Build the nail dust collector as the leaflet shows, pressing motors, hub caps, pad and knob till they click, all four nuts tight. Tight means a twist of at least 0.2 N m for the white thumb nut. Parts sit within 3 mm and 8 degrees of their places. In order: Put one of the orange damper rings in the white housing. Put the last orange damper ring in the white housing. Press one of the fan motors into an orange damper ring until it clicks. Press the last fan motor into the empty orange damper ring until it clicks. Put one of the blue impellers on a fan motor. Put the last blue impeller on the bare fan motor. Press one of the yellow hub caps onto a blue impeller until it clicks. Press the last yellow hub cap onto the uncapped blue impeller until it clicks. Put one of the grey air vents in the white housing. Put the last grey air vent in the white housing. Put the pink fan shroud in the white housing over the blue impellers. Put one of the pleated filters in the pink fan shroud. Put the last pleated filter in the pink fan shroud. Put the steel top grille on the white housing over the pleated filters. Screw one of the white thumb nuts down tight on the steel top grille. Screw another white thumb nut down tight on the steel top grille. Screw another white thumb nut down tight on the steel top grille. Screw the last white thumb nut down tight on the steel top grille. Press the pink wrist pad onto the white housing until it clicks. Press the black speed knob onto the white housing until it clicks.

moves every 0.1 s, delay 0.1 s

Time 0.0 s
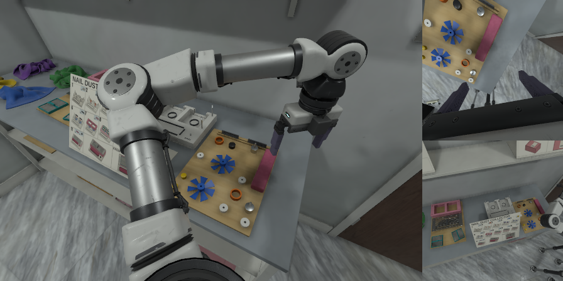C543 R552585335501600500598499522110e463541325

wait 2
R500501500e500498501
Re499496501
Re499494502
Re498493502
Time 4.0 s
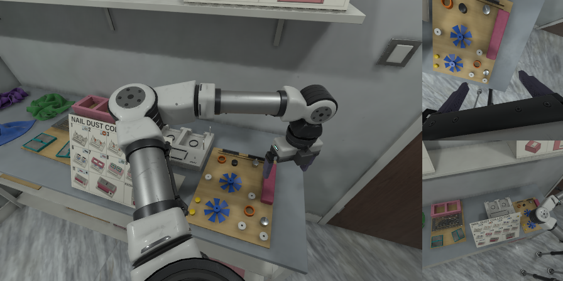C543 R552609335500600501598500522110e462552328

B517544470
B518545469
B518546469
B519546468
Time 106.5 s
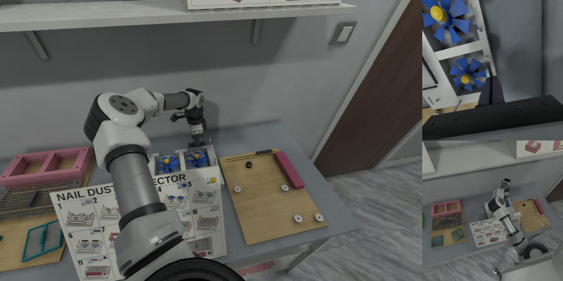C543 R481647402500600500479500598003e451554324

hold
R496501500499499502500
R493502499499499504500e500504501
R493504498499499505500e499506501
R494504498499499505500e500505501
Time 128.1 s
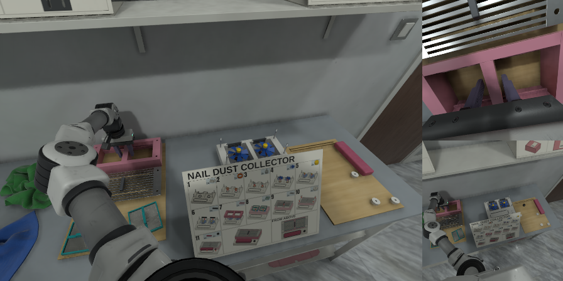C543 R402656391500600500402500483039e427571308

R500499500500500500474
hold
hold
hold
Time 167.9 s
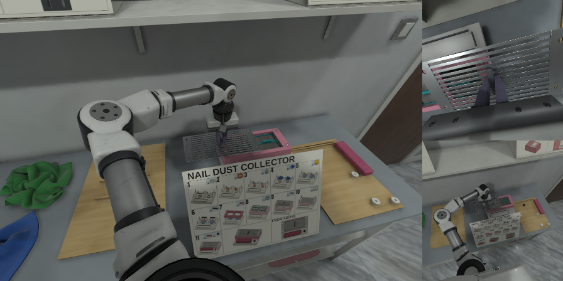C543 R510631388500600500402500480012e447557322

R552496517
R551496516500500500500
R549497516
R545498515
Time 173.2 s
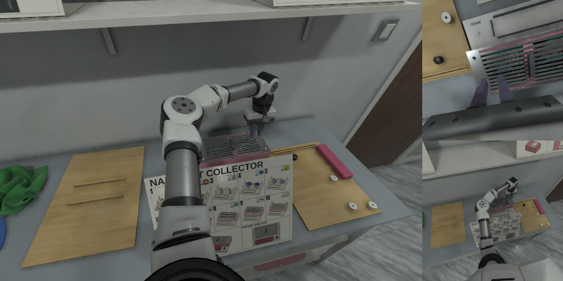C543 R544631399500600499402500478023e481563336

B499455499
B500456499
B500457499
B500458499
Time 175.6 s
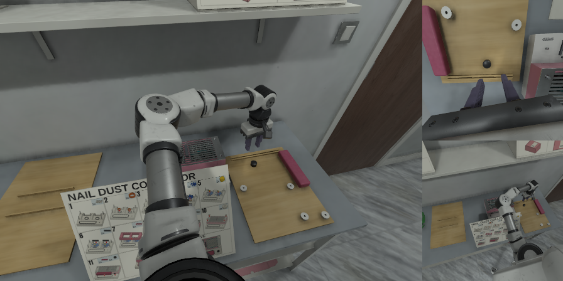C543 R538638382500600500412500452038e465559332

R487515459500482500500
R487514459500482500500
R487514459499482500500
R488514461499482501500
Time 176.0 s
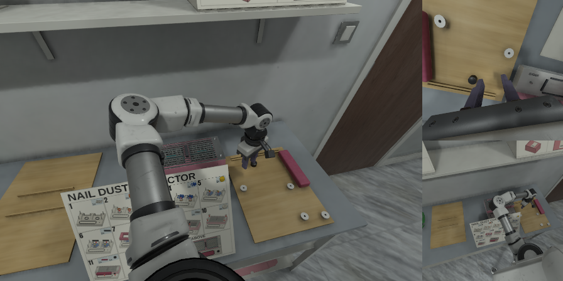C543 R533644365500600500427501431038e456556327

R489513465499484501500
R491510473500488500500
R493507481500491500500
R497504490
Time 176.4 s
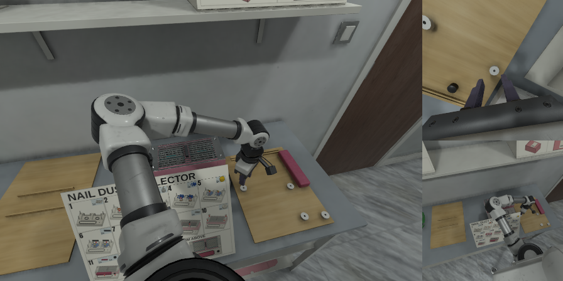C543 R530648353500600501440501420038e452555324

hold
R500500500499500500500
hold
hold
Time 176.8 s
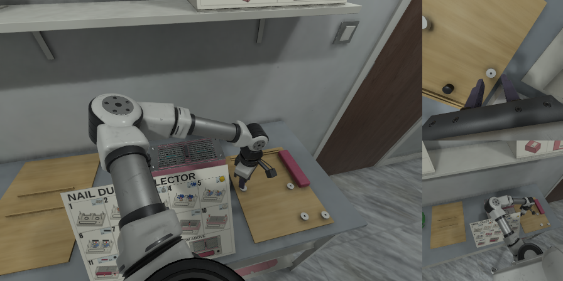C543 R529649352500600500443500418038e451555324

hold
R501508501
R502517502
R502523502
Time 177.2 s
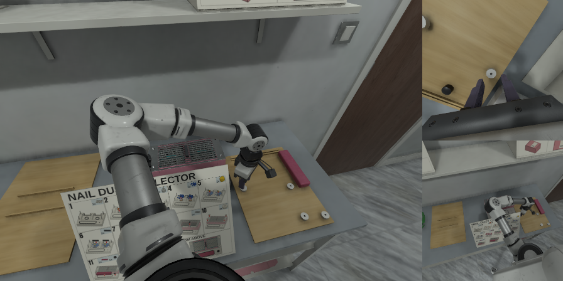C543 R529651352500600500443500418038e451555324

R502523502
R501520501
R500517500
R500510500
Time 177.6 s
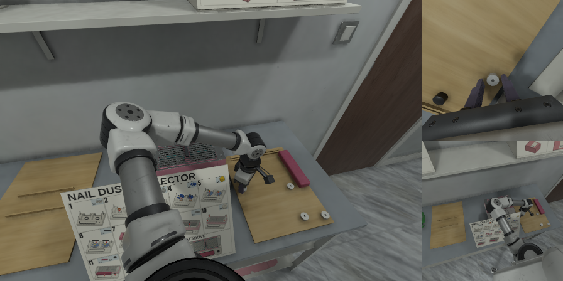C543 R530660353500600500443500418038e453562327

hold
hold
R500499500500500500478
hold
R500500500
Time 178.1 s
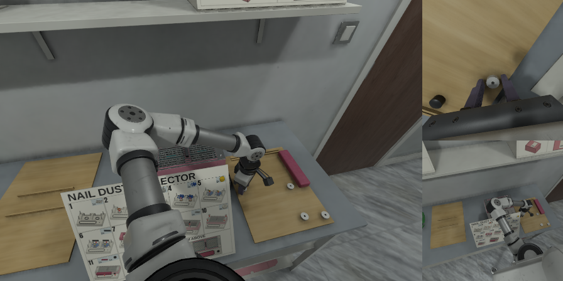C543 R530661353500600500443500418038e453562327

hold
hold
hold
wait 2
R500491500
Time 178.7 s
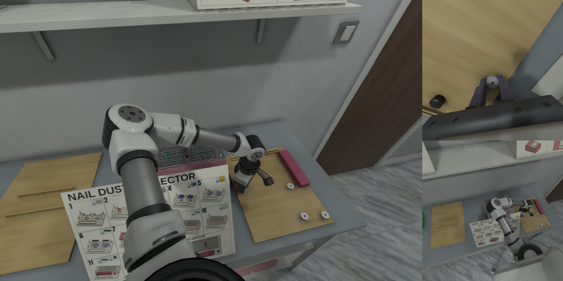C543 R530661353500600500443500418025e453562327

R500480501
R499466504500498500500
R498460509500494500500
R495466517500489500500
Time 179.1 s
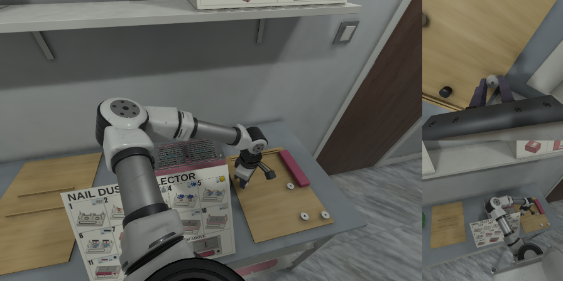C543 R530649355500600500446500416025e452555325

R493477525500484500500
R491483529500481500500
R488485528500481501500
R485485526500482501500
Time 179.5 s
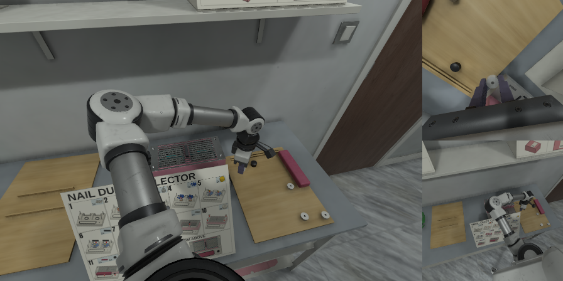C543 R526641364500600500465500406025e451552324

R482485524500482500500
R479485522500481500500
R477486520501481500500
R477487517501482500500
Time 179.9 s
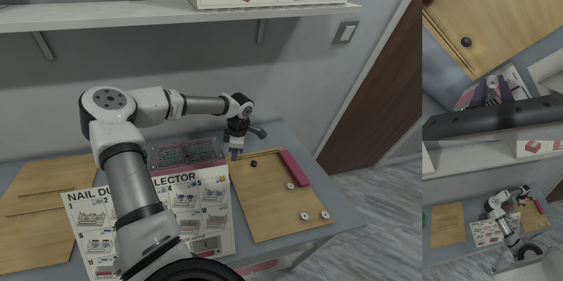C543 R519635374500600500491500400025e450550322

R478490515500484500500
R483498511500488500500
R489506506500492501500
R495507503500496501500
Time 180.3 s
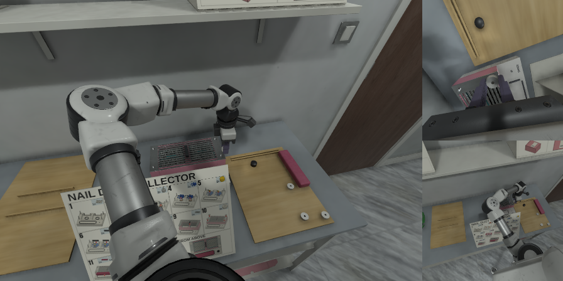C543 R511632379500600500512500401025e447548320

R498504501
hold
hold
hold
hold
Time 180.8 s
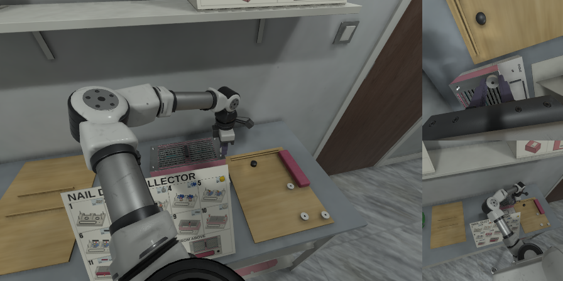C543 R510634379499600500514500401025e447549320

hold
R497505501
R494509501
R494510501
R496507500
R499506500
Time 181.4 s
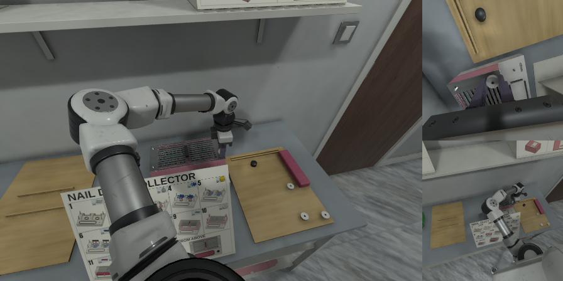C543 R508637380499600500514500401025e446550320

R500505500
R500503500
hold
hold
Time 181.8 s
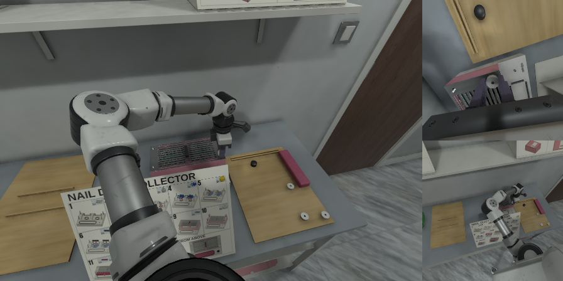C543 R507639380500600500514500401025e446551320

R500502500
R500504500500504500500
R500503500500523499500
R500501500500544499500
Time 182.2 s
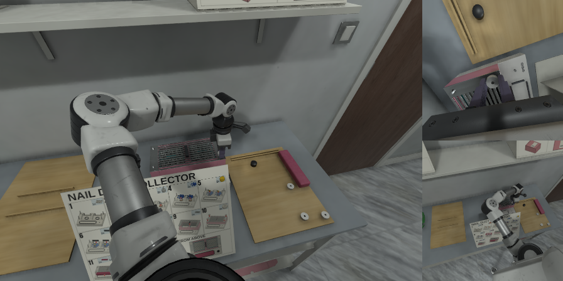C543 R507639380500600500502500400025e446552320

R500501500500556500500
R500501500500558500500
R500501500500558499500
R500501500500558499500
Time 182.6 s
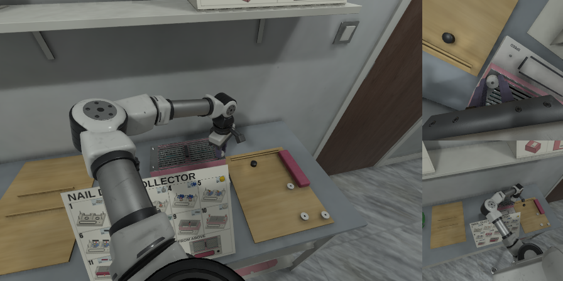C543 R507639380500600500428500430025e444556320

R501501501500558500500
R501501501500558500500
R501501501500558499500
R501501501500559499500
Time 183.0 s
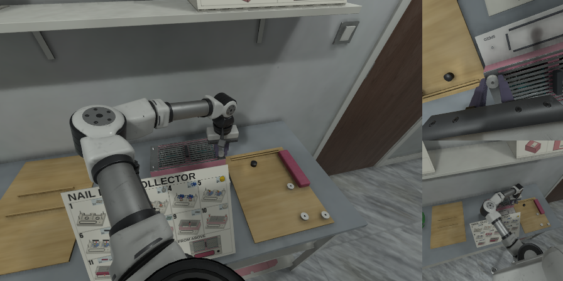C543 R507639380499600500400499496025e443559320

R501501501500559499500
R501501501500558499500
R501501501500558499500
R501501500500558499500
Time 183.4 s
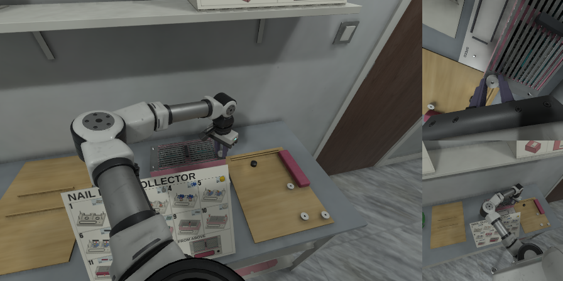C543 R507640380500600500438500578025e442562320

R500501500500558499500
R500501500500558499500
R500501500500558500500
R501501500500558500500
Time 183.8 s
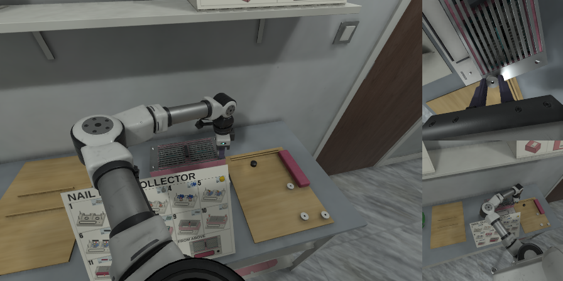C543 R507640380500600500506500600024e441564320

R501501501499558500500
R500501501499559500500
R500501501500559499500
R500501501500558499500
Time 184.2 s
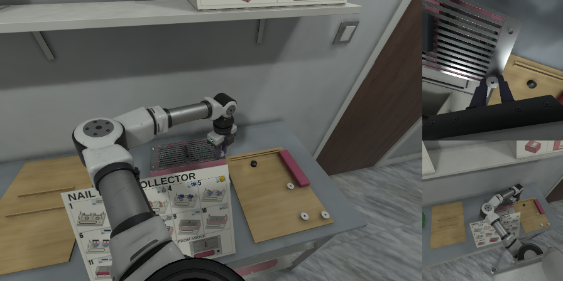C543 R507640380500600500584500554024e441567320

R501501501500558500500
R501501501500556500500
R501501501500544499500
R501501501500530500500
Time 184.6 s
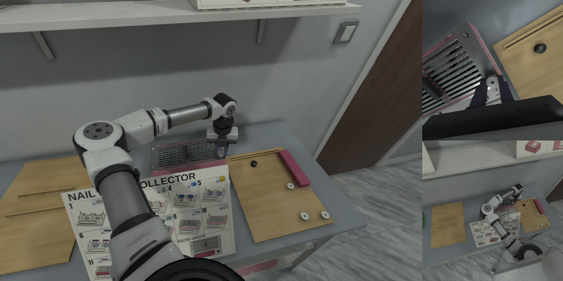C543 R507640379500600500599500487024e441568320

R501501501500518500500
R501501501500511499510
R501501501500505500509
hold
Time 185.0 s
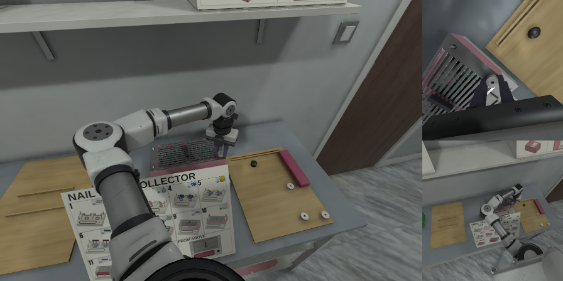C543 R507640379500600500593500463024e441568320

hold
hold
hold
R500499500500496500500
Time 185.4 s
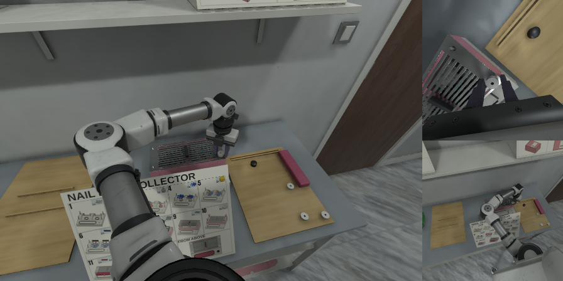C543 R507640380500600500593500463033e441568320

R500499500500477500500
R500500500500455500500
R500501500500444500500
R500500500500442500500
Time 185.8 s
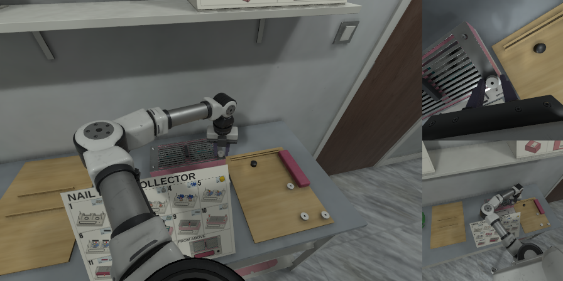C543 R507640380500600500600500505033e441568320

R500500500500442500500
R500500500500442501500
R500500500500442501500e499499499
R500500500500442500500
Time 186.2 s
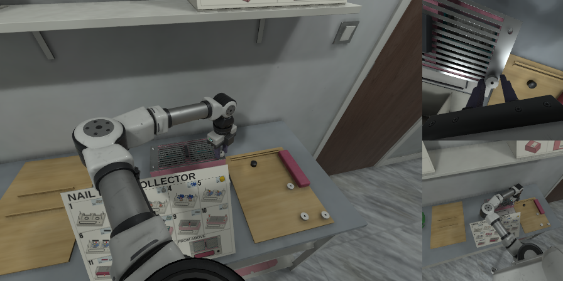C543 R508640380500600500556500583033e441566320

R500500500500442500500
R500500500500442500500
R500500500500442500500
R500500500500442501500
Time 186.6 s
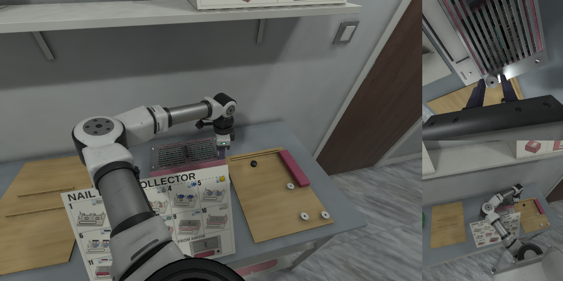C543 R507640380500600500476500597033e441565320

R500500500500442501500
R500500500500442500500
R499500500500442500500
R500500500500442501500
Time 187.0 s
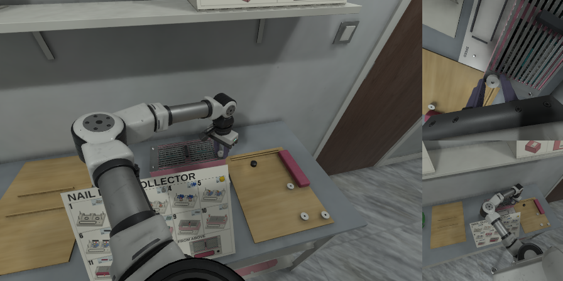C543 R507640380500600500412500547033e442562320

R500500500500442501500
R500500500500441500500
R500500500500441500500
R500499500500442501500
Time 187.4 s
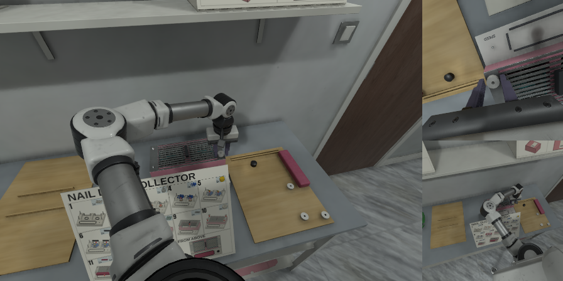C543 R508640380500600500406500465033e443559320

R500500500500442501500
R500500500500442500500
R500500500500442500500e502494500
R500500500500444501500
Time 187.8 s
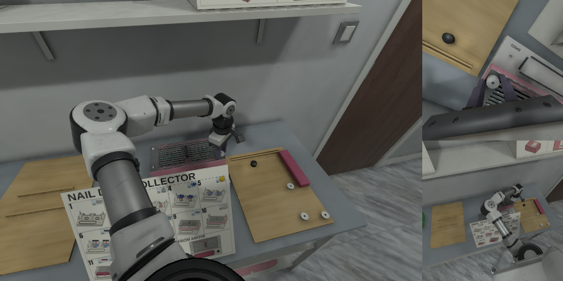C543 R507640380500600500453500412033e444556320

R500500500500456501500
R500500500500470500500
R500500500500482500500
R500500500500489500500
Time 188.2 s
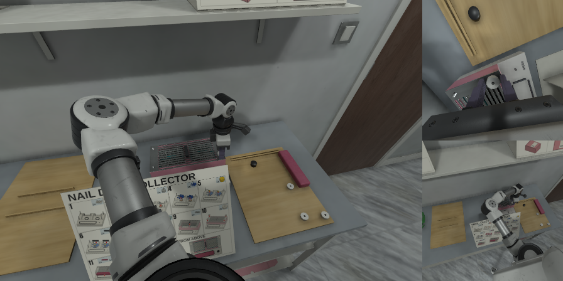C543 R507640380500600500510500401033e445553320

R500500500
hold
hold
R500500500500500500482
hold
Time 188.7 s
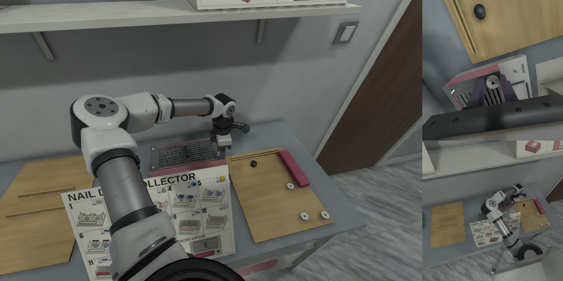C543 R507640380500600500515500401033e446553320

hold
hold
hold
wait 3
R500500500500523500500
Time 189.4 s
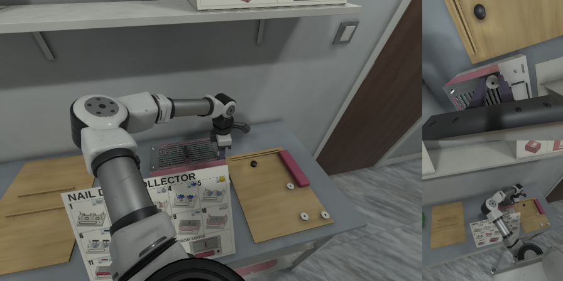C543 R508640380500600500515500401026e446553320

R500500500500547500500
R500500500500558500500
R500500500500558499500
R500500501500558499500
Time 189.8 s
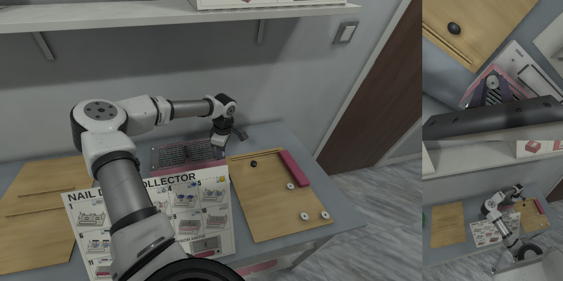C543 R507640379500600500453500412026e445555320

R501500501500558499500
R501500501500558499500
R501500501500558499500
R501500501500558499500
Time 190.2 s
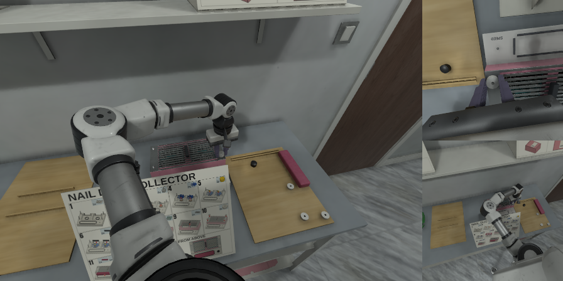C543 R507640379499600499403499475026e443559320

R501500501500558499500
R501500501500558499500
R501500501500558499500
R501500501500559498500
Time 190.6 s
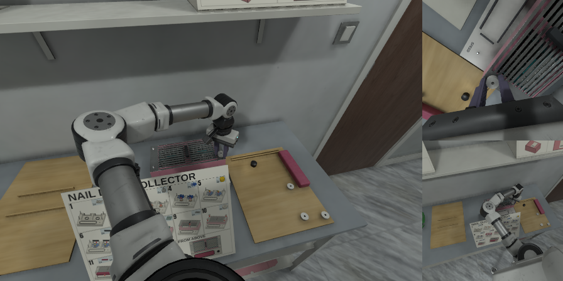C543 R507640379499600500422499563026e442562320

R502500501500559498500
R502500501499558499500
R502500501499558499500
R502500501499558499500
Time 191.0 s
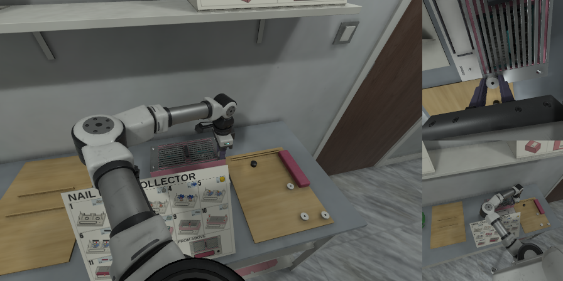C543 R507640380499600500495500600026e442565320

R502500500499558499500
R502500500499558499500
R502500500499559499500
R502500500500559499500
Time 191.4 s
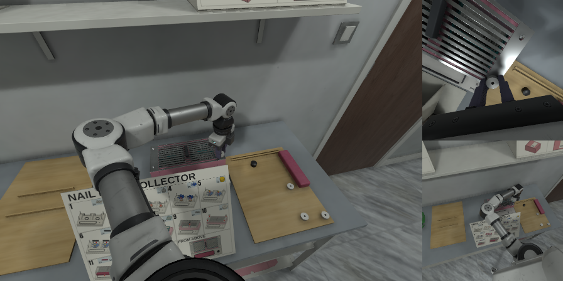C543 R507640380500600500563500578026e441566320

R502500500500558499500
R502500500500558499500
R502500500500557499500
R502500500500547499500
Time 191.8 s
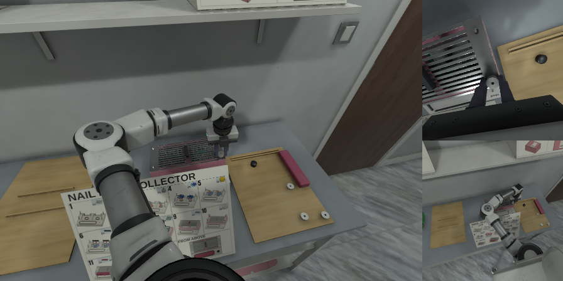C543 R507640380499600500600501495026e441568320

R501500500500535499500
R501500500500521499500
R501500500499512499510
R501500500499505499508
